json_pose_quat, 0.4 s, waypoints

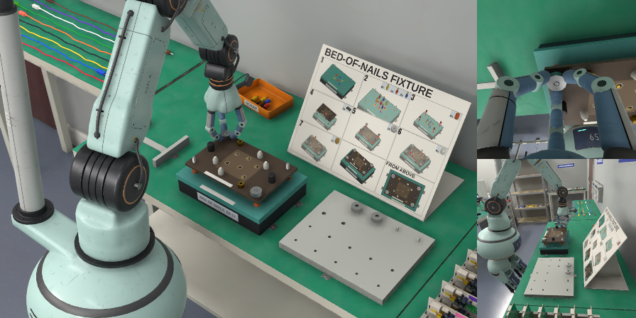R 420 104 909, 0 0 -100, -60 -80 0, 21, tips 0 -18 146, 16 9 146, -16 10 146. Base. Camera -673 -949 2081, 56 52 -64, 65 -76 -5
{"arm": {"position": [0.420, 0.104, 0.909], "rotation": [0.000, 0.949, -0.316, -0.001], "gripper": 0.021, "thumb": [0.000, -0.018, 0.146], "index": [0.016, 0.009, 0.146], "middle": [-0.016, 0.010, 0.146]}, "base": [0.000, 0.000, 0.000]}

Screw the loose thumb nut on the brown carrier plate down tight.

{"arm": {"position": [0.420, 0.103, 0.910], "rotation": [0.000, 0.859, -0.512, 0.002], "gripper": 0.006, "thumb": [0.000, -0.006, 0.140], "index": [0.000, 0.001, 0.138], "middle": [-0.002, 0.000, 0.139]}}
